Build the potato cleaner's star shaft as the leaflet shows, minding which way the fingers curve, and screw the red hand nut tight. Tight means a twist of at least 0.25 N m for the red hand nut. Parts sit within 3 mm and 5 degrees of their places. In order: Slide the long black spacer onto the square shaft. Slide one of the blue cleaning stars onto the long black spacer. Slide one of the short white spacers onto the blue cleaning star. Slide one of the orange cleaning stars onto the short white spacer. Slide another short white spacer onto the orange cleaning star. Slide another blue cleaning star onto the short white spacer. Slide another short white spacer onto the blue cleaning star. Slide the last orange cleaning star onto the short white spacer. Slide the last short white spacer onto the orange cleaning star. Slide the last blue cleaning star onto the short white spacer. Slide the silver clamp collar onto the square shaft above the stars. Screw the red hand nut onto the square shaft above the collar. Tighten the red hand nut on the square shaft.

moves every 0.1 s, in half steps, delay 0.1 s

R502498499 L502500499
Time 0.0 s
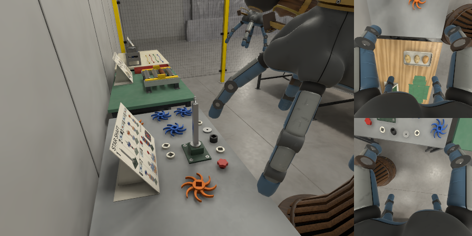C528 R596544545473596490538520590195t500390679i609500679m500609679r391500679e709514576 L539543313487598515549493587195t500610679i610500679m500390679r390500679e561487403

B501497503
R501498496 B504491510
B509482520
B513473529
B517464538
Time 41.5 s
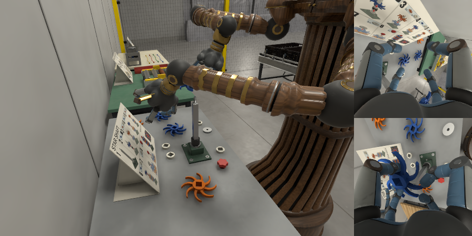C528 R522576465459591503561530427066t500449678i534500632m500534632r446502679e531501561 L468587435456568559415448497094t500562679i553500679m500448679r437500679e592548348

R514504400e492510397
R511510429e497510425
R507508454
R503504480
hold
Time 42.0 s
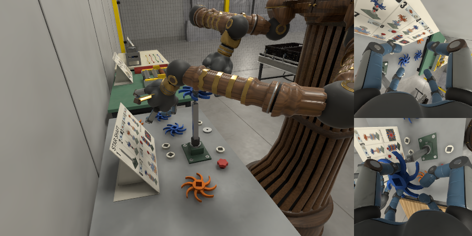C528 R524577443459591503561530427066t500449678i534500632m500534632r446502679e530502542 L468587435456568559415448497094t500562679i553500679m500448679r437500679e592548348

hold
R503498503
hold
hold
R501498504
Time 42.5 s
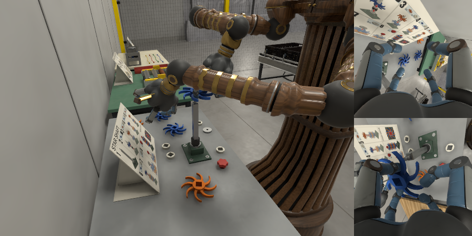C528 R525577443458591502562530427066t500449678i534500632m500534632r446502679e530503542 L468587435456568559415448497094t500562679i553500679m500448679r437500679e593548348

hold
hold
hold
R503498503
hold
R503498515
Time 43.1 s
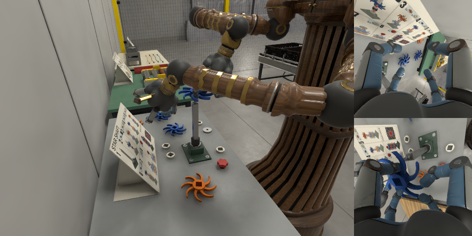C528 R525577443458591502562530427066t500449678i534500632m500534632r446502679e530503542 L468587435456568559415448497094t500562679i553500679m500448679r437500679e592548348

R501496537499500498500
R500500551497502495500
R498506553496506493500
R499516539496506493500e498518541
R501526521498504493500e498518524
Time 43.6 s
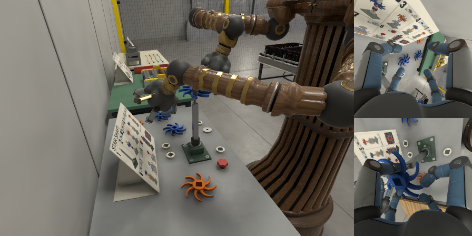C528 R524578453462593501561525425066t500449678i534500632m500534632r446502679e530505554 L468586435456568559415448497094t500562679i553500679m500448679r437500679e592548348

R502532507499502496500
R502532500
R502528500
R503526503
R503524503
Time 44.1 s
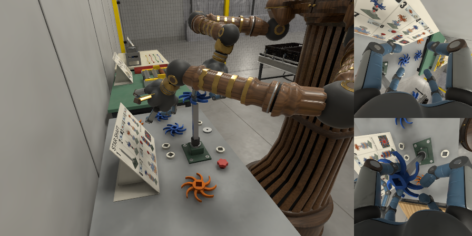C528 R524587454465594501561523424066t500449678i534500632m500534632r446502679e529510555 L468587435456568559415448497094t500562679i553500679m500448679r437500679e593548348

R503522503
R501526502
R501532502e498518501
R501548502e497528495
R501568502e497540497
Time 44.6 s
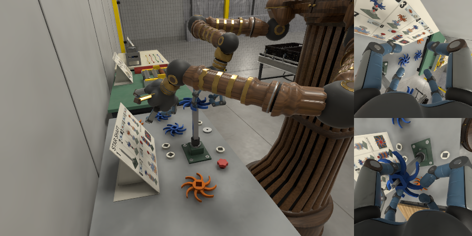C528 R524596454465594500561523424066t500449678i534500632m500534632r446502679e528516554 L468587435456568559415448497094t500562679i553500679m500448679r437500679e592548348

R501582502e497550497
R501586502e497554495
R501586502e499552494
R503590503t500498502r502497500e501560496
R503588503t500496503r503495499e502554490
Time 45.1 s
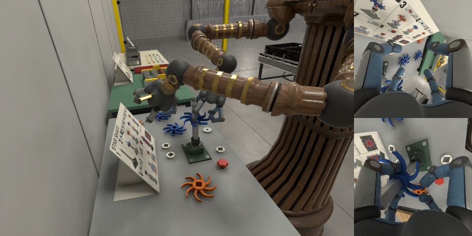C528 R524619454465594501560524424065t500449678i534500632m500534632r446502679e528530552 L468587435456568559415448497094t500562679i553500679m500448679r437500679e593548348

R501588502t500496504r505492499
R501576502r507491498
R501556504t500500501r509491498
R499536506t500503497r511491497
hold
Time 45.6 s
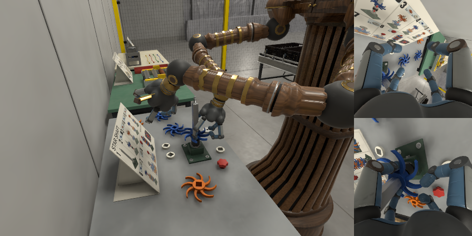C528 R525639454464593501561524424070t500445681i534500632m500534632r445500679e529541550 L468586435456568559415448497094t500562679i553500679m500448679r437500679e593548348

hold
hold
Rt500480500i494500502m500494502r487500500
Rt500476500r486500501
Rt500474500i505500506m500504506r484500501
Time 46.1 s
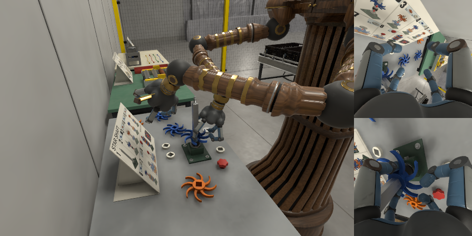C528 R525640454465593500561523424076t500437679i531500634m500532634r443500679e529541550 L468587435456568559415448497094t500562679i553500679m500448679r437500679e592548348

Rt500479498i508500507m500507507r483498501
R498496501t500493499i508500507m500507507r483496500
R498498501t500510500i504500506m500504506r483494500
Rt500517501i503500505m500503505r483492500
Rt500514501i503500505m500503505r483491500
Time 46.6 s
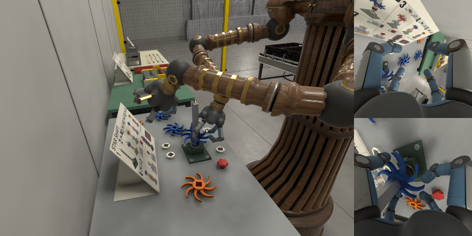C528 R525641454465593500561523424097t500421679i538500643m500538643r435501679e529542551 L468586435456568559415448497094t500562679i553500679m500448679r437500679e592548348

Rt500510501i503500505m500503505r483491500
Rt500512500i502500505m500503505r483491500
Rt500512500i502500505m500503505
Ri503500505m500503505
R492492500t500500499i503500505m500503505 L501502502
